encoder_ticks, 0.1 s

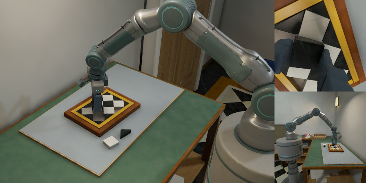R joints -10 54 81 -15 39 156, 703 75 81, 14 -14 -98, 69 -69 20, 45. Torso joints 231. Base. Camera -73 1024 972, 43 -71 -56, -83 -55 6
1936,2662,2973,1874,2489,3828,45,231,0,0,2048

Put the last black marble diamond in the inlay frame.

1940,2673,2976,1862,2488,3873,38,231,0,0,2048
